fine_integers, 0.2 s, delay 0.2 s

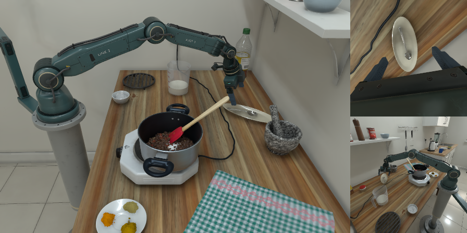R 646 -337 103, 34 -17 -93, 92 28 28, 110. Camera -301 -811 678, 61 55 -57, 67 -74 2
64614,-33689,10299,16808,21906,990,10990

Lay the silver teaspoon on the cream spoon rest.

done
